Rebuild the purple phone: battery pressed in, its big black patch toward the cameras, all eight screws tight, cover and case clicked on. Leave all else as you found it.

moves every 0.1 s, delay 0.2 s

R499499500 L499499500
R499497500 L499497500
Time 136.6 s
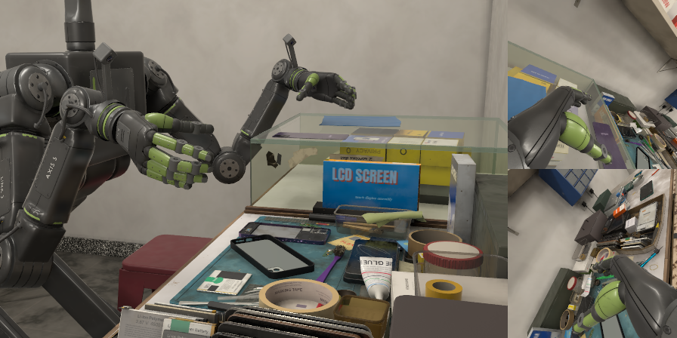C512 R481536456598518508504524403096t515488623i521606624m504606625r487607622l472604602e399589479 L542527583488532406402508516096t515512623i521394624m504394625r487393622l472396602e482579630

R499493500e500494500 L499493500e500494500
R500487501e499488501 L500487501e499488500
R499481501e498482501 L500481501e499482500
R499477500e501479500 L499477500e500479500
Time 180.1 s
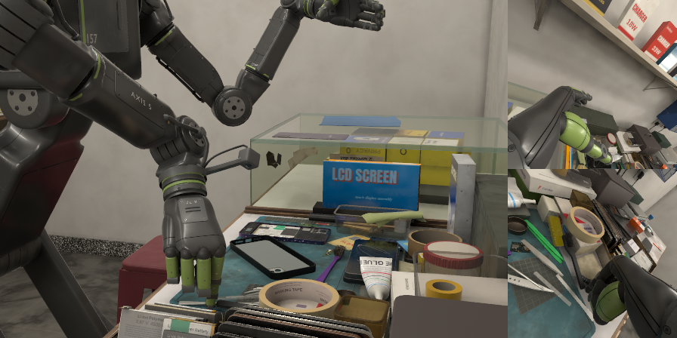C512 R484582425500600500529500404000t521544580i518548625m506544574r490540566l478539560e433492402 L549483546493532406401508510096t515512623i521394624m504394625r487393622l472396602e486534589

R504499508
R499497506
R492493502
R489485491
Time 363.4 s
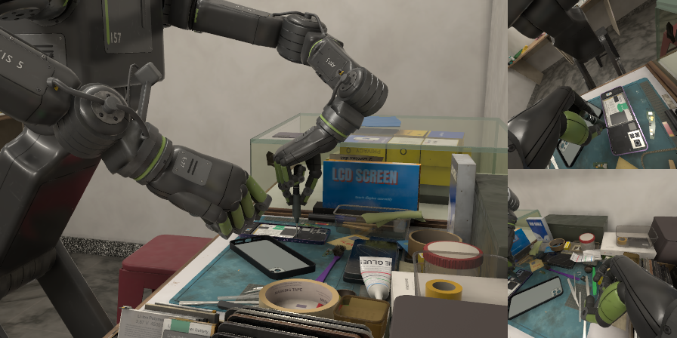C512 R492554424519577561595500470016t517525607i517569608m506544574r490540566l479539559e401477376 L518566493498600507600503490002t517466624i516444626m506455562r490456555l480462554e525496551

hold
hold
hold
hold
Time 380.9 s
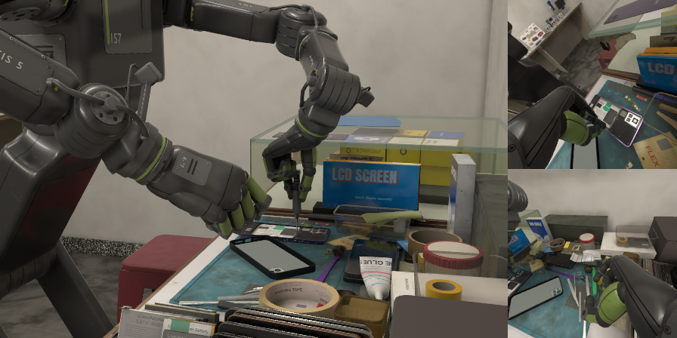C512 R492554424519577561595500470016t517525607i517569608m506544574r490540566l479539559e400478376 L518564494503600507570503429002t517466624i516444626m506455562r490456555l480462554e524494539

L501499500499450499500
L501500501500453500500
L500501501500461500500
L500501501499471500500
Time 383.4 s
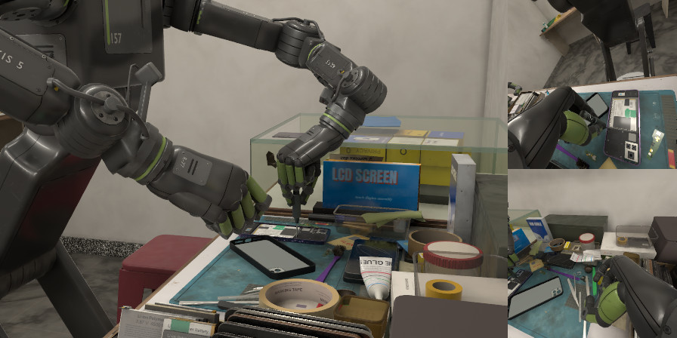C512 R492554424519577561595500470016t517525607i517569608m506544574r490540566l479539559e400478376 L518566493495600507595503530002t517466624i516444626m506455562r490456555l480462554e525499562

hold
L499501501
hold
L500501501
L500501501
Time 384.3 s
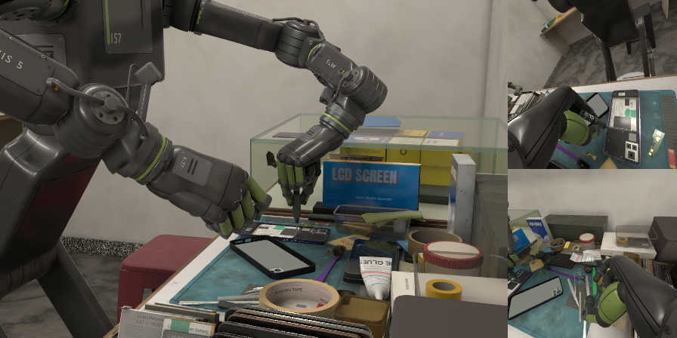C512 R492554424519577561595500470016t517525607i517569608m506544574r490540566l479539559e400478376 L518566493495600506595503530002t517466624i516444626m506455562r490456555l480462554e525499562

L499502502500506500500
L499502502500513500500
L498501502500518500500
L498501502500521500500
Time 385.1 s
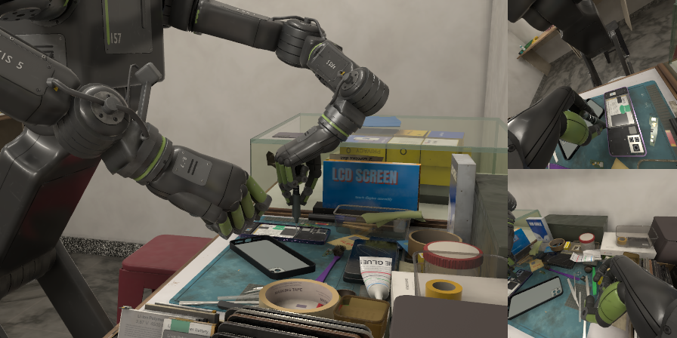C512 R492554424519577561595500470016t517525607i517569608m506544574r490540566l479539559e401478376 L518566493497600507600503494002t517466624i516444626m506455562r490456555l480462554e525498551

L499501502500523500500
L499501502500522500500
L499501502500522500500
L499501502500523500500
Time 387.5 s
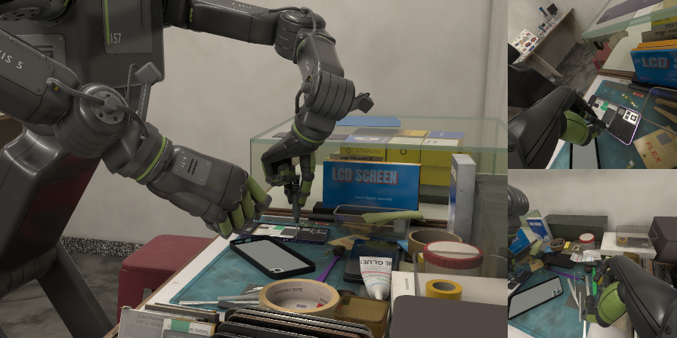C512 R492554424519577561595500470016t517525607i517569608m506544574r490540566l479539559e401478376 L518566494504600507561503421002t517466624i516444626m506455562r490456555l480462554e523495538

L499501502500521500500
L499501502500523500500
L499501502500523500500
L499501502500523500500
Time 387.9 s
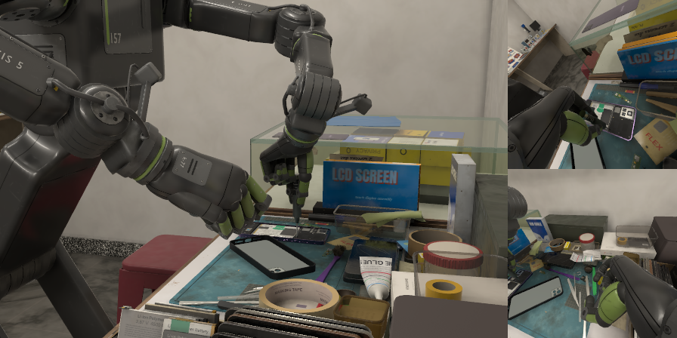C512 R492554424519577561595500470016t517525607i517569608m506544574r490540566l479539559e401478376 L518566494505600505537503407002t517466624i516444626m506455562r490456555l480462554e523493535

L500501502500523500500
L500501502500523500500
L500501502500523500500
L499501502500522500500
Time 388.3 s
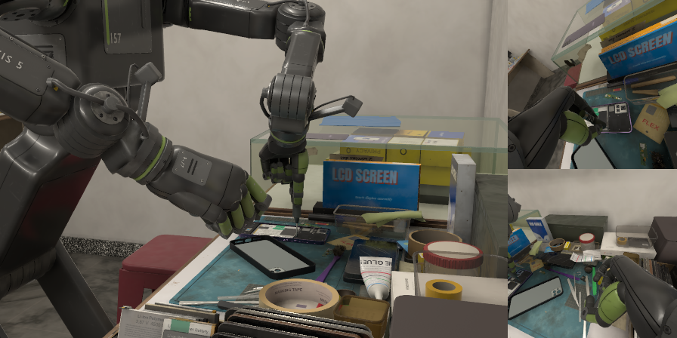C512 R492554424519577561595500470016t517525607i517569608m506544574r490540566l479539559e401478376 L518566494507600504508503400002t517466624i516444626m506455562r490456555l480462554e523491534

L499501502500522500500
L500501502500523500500
L500501502500522500500
L500501502500520500500
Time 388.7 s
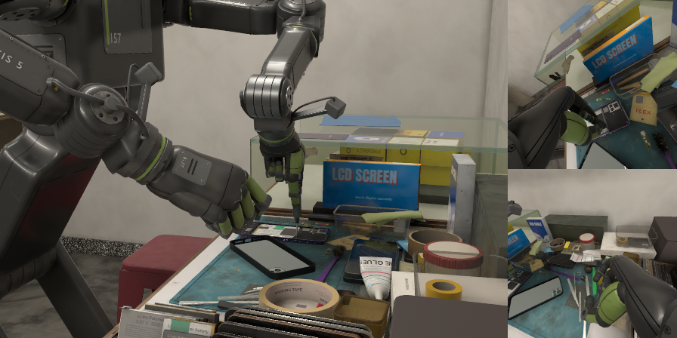C512 R492554424519577561595500470016t517525607i517569608m506544574r490540566l479539559e401478376 L518566495508600501476503403002t517466624i516444626m506455562r490456555l480462554e523487534

L500501502500516500500
L500501501500510500500
hold
hold
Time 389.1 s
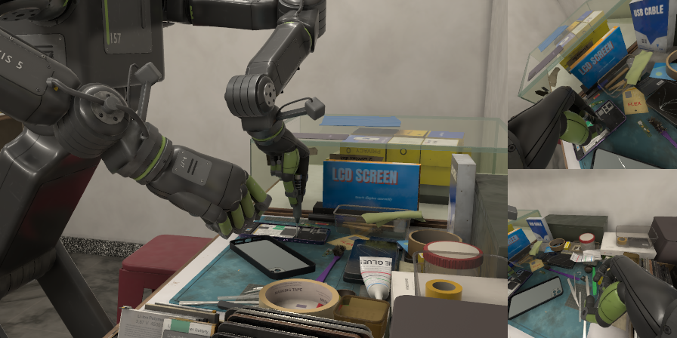C512 R492554424519577561595500470016t517525607i517569608m506544574r490540566l479539559e401478376 L518566495508600499448503415002t517466624i516444626m506455562r490456555l480462554e524484535

L499501502
hold
hold
hold
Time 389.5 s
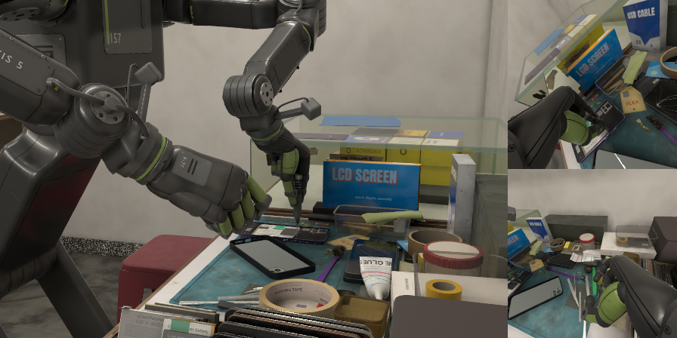C512 R492554424519577561595500470016t517525607i517569608m506544574r490540566l479539559e401478376 L518566495508600499446503416002t517466624i516444626m506455562r490456555l480462554e524484535

hold
hold
hold
hold
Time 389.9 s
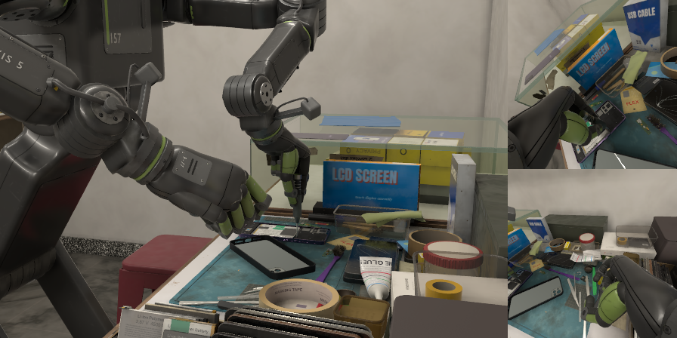C512 R492554424519577561595500470016t517525607i517569608m506544574r490540566l479539559e401478376 L518566495508600499446503416002t517466624i516444626m506455562r490456555l480462554e524484535

hold
L499501502500507500500
L499501502500514500500
L500501502500519500500
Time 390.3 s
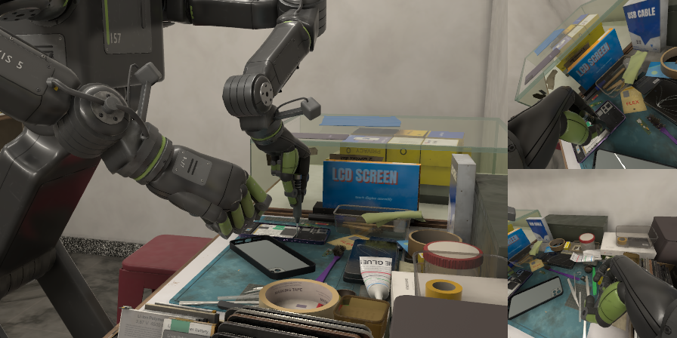C512 R492554424519577561595500470016t517525607i517569608m506544574r490540566l479539559e401478376 L518566495508600499446503416002t517466624i516444626m506455562r490456555l480462554e524483535

L500501502500521500500
L500501502500520500500
L500501501500517500500
L499500501500510501500e501500505
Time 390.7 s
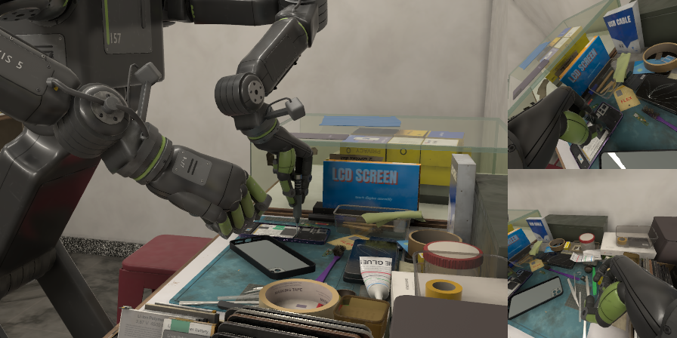C512 R492554424519577561595500470016t517525607i517569608m506544574r490540566l479539559e401478376 L519566495508600497427503431002t517466624i516444626m506455562r490456555l480462554e525481536

hold
hold
hold
L499501501
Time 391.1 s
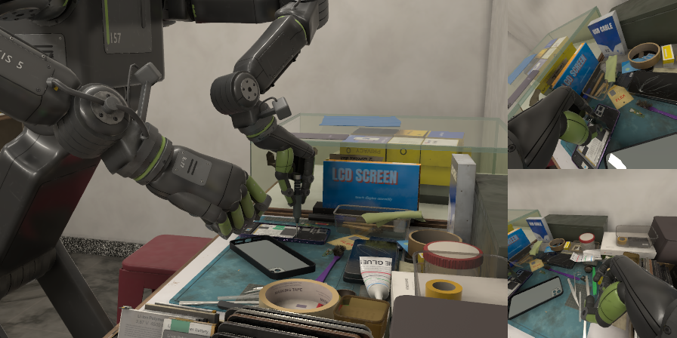C512 R492554424519577561595501470016t517525607i517569608m506544574r490540566l479539559e401477376 L519566495506600496418503444002t517466624i516444626m506455562r490456555l480462554e525480538

hold
hold
hold
hold
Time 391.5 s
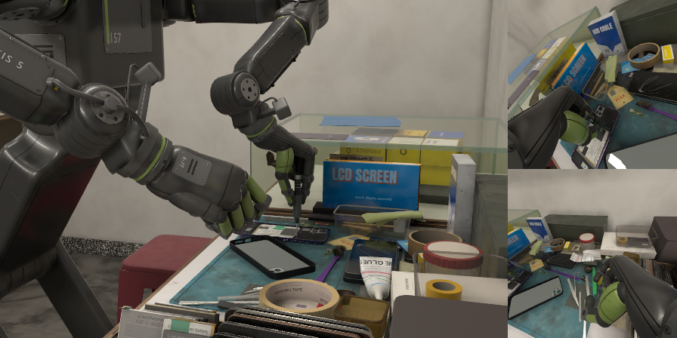C512 R492554424519577561595500470016t517525607i517569608m506544574r490540566l479539559e401477376 L519566495506600496418503444002t517466624i516444626m506455562r490456555l480462554e525480538

hold
hold
L500501501500507500500e501504505
L500501501500514500500e502507511
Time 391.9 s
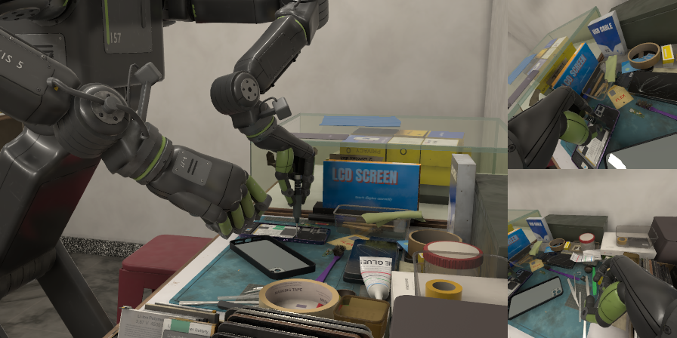C512 R492554424519577561595500470016t517525607i517569608m506544574r490540566l479539559e401477376 L519566495506600496418503444002t517466624i516444626m506455562r490456555l480462554e525480538

L500501502500519500500e503505515
L500501502500521500500e503506518
L500501502500520500500
L499500501500517500500
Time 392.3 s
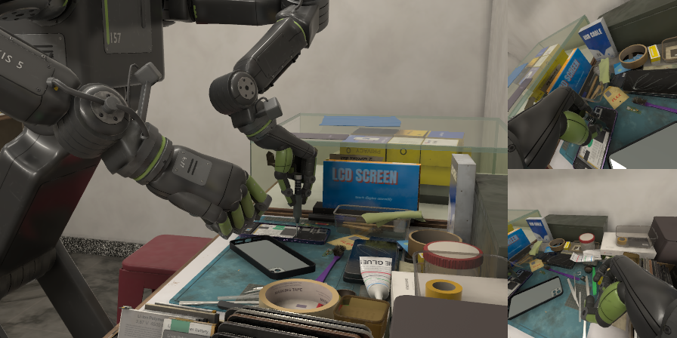C512 R492554424519577561595500470016t517525607i517569608m506544574r490540566l479539559e401477376 L519566495506600495409503458002t517466624i516444626m506455562r490456555l480462554e526481543

L499500501500510500500
hold
hold
hold
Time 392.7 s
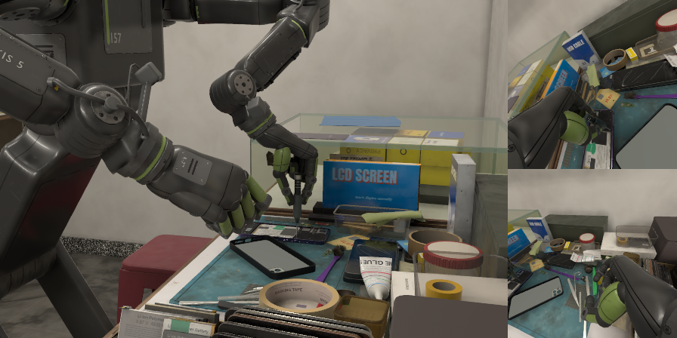C512 R492554424519577561595500470016t517525607i517569608m506544574r490540566l479539559e401477376 L519566495504600494402503480002t517466624i516444626m506455562r490456555l480462554e527480547

hold
hold
hold
hold
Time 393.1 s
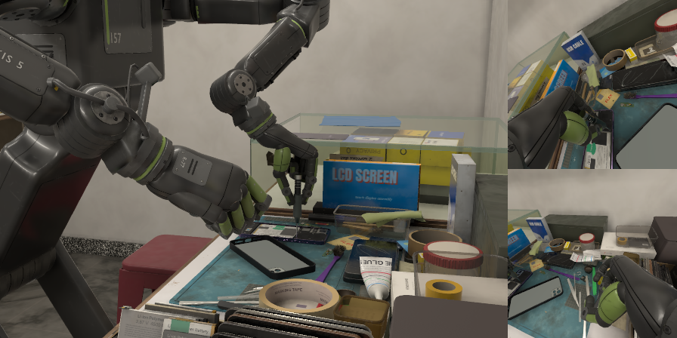C512 R492554424519577561595500470016t517525607i517569608m506544574r490540566l479539559e401477376 L519566495504600494402503481002t517466624i516444626m506455562r490456555l480462554e527480548

hold
hold
L499501501500507500500
L499501501500514500500
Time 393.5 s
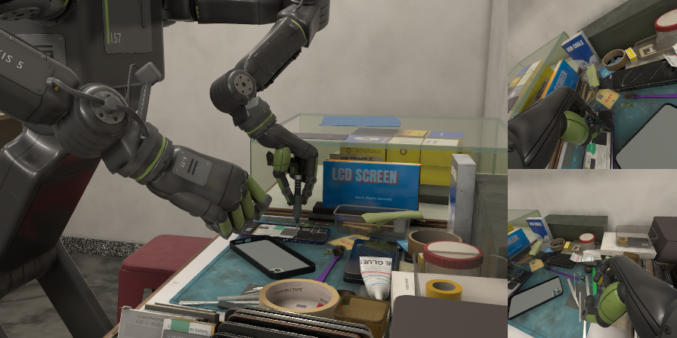C512 R492554424519577561595500470016t517525607i517569608m506544574r490540566l479539559e401477376 L519566495504600494402503481002t517466624i516444626m506455562r490456555l480462554e527480548

L500500501500519500500
L500500501499521500500
L500500501499520500500
L499501501500517500500
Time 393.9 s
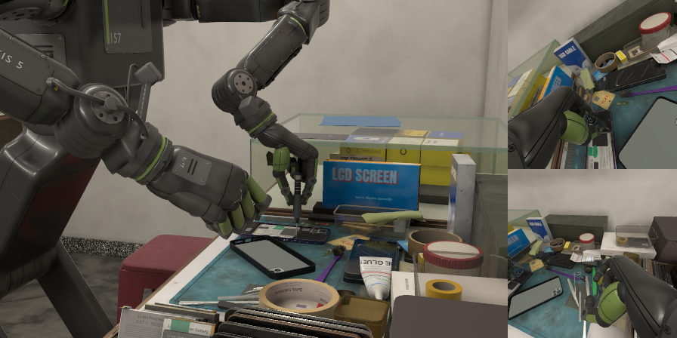C512 R492554424519577561595500470016t517525607i517569608m506544574r490540566l479539559e401477376 L519566495503600493400503498002t517466624i516444626m506455562r490456555l480462554e528477550

L499500501500510500500
hold
hold
hold
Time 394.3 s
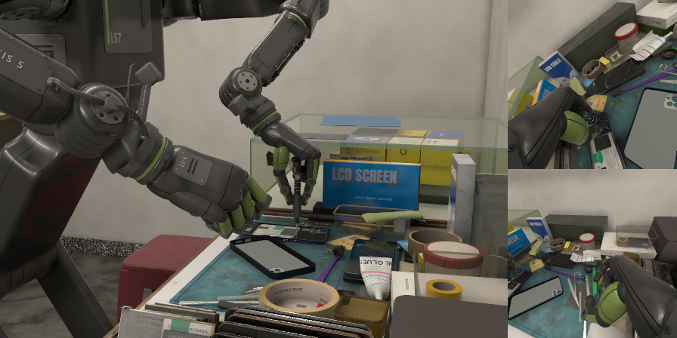C512 R492554424519577561595500470016t517525607i517569608m506544574r490540566l479539559e401477376 L519566495501600492402503521002t517466624i516444626m506455562r490456555l480462554e528474555

hold
hold
hold
hold
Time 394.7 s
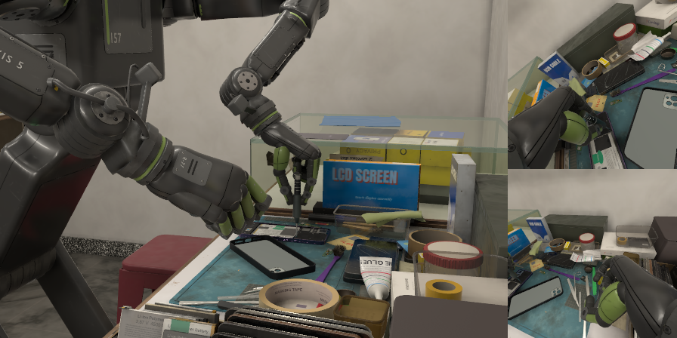C512 R492554424519577561595500470016t517525607i517569608m506544574r490540566l479539559e401477376 L519566494501600492402503522002t517466624i516444626m506455562r490456555l480462554e528474555

hold
hold
hold
L499499501
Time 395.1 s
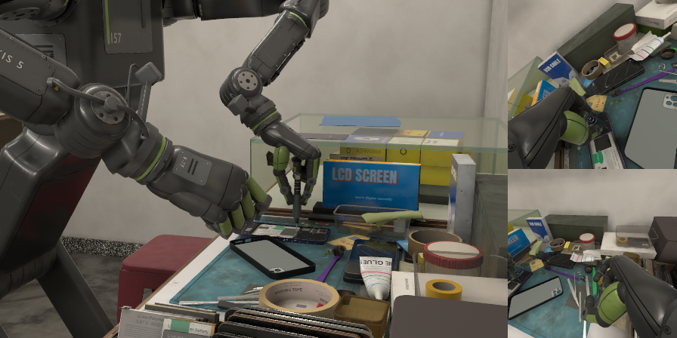C512 R492554424519577561595500470016t517525607i517569608m506544574r490540566l479539559e401477376 L519566495501600492402503522002t517466624i516444626m506455562r490456555l480462554e528474555

L500496501
L500494501
L500493501500499500500
L499494501500493500500
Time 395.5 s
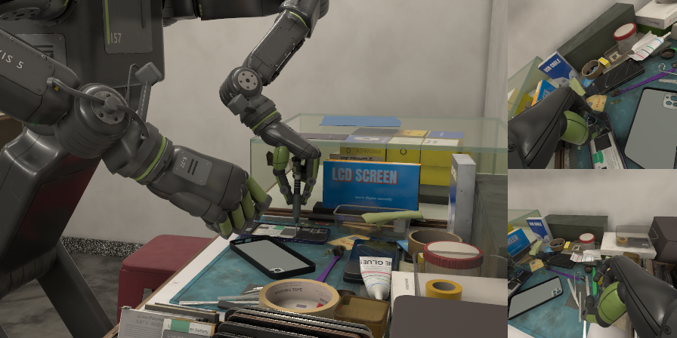C512 R492554424519577561595500470016t517525607i517569608m506544574r490540566l479539559e401478376 L519566495501600492402503521002t517466624i516444626m506455562r490456555l480462554e528473555

L499497501500484500500
L499499501500475500500
L498499501500466500500
L498498501500456500500
